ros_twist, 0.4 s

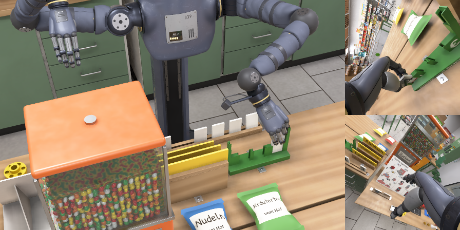R 355 -407 1268, 0 0 -100, 100 0 0, 96, tips 15 -12 123, 21 106 124, 4 106 125, -13 107 122, -28 104 102. L 631 167 982, -1 40 -92, -100 -3 -1, 5, tips 15 -35 124, 24 -55 126, 7 -55 126, -10 -42 56, -22 -41 51. Base. Camera 1567 -397 2041, -73 17 -67, 27 96 -4

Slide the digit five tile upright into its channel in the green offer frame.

right_twist: {linear: {x: 0.000, y: 0.000, z: 0.000}, angular: {x: 0.00, y: 0.00, z: 0.00}}
right_gripper: {position: 0.096}
right_thumb: {thumb_x: 0.000, thumb_y: 0.000, thumb_z: 0.000}
right_index: {index_x: 0.000, index_y: 0.000, index_z: 0.000}
right_middle: {middle_x: 0.000, middle_y: 0.000, middle_z: 0.000}
right_ring: {ring_x: 0.000, ring_y: 0.000, ring_z: 0.000}
right_little: {little_x: 0.000, little_y: 0.000, little_z: 0.000}
left_twist: {linear: {x: 0.002, y: 0.000, z: -0.002}, angular: {x: 0.00, y: 0.00, z: 0.00}}
left_gripper: {position: 0.022}
left_thumb: {thumb_x: 0.000, thumb_y: 0.016, thumb_z: 0.000}
left_index: {index_x: 0.000, index_y: -0.020, index_z: 0.000}
left_middle: {middle_x: 0.000, middle_y: -0.023, middle_z: 0.000}
left_ring: {ring_x: 0.001, ring_y: 0.003, ring_z: 0.010}
left_little: {little_x: -0.002, little_y: 0.002, little_z: 0.011}
cmd_vel: {linear: {x: 0.000, y: 0.000}, angular: {z: 0.000}}
